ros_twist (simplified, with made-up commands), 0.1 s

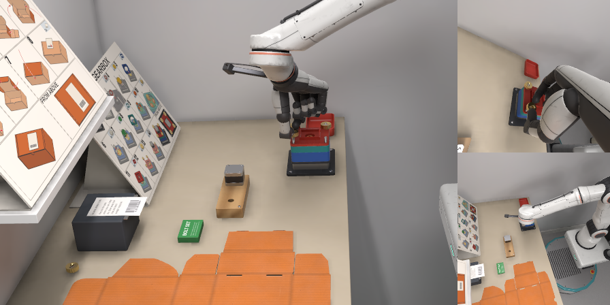R 508 -207 901, -2 -2 -100, -37 -93 2, 8, tips 24 45 155, 26 84 157, 9 63 94, -14 60 83, -31 58 76. Base. Camera 423 1433 1677, 13 -89 -44, -99 -11 -9

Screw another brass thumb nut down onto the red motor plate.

twist: {linear: {x: -0.007, y: -0.003, z: -0.014}, angular: {x: 0.00, y: 0.00, z: 0.00}}
gripper: {position: 0.000}
thumb: {thumb_x: 0.000, thumb_y: 0.000, thumb_z: 0.000}
index: {index_x: 0.000, index_y: 0.000, index_z: 0.000}
middle: {middle_x: 0.000, middle_y: 0.000, middle_z: 0.000}
ring: {ring_x: 0.000, ring_y: 0.000, ring_z: 0.000}
little: {little_x: 0.000, little_y: 0.000, little_z: 0.000}
cmd_vel: {linear: {x: 0.000, y: 0.000}, angular: {z: 0.00}}
